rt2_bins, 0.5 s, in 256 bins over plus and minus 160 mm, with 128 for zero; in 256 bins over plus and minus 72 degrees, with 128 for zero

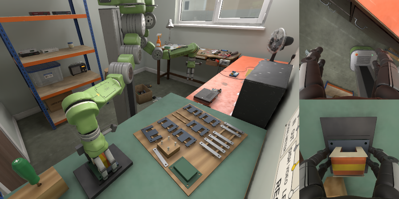R 95 -772 907, 0 0 -100, 86 -51 0, 93, tips 18 -55 147, 18 54 147, -18 54 147, -18 -55 146. L 449 251 846, 0 0 -100, 0 -100 0, 126, tips 18 74 147, 18 -74 147, -18 -74 147, -18 74 147. Base. Camera 349 -1036 1378, -19 82 -54, 98 21 -3

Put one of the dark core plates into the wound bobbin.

0 127 128 128 128 128 128 38 128 120 128 128 136 127 128 136 127 128 120 128 128 128 128 128 128 128 0 128 128 128 128 128 128 128 128 128 128 128 128 128 128 128
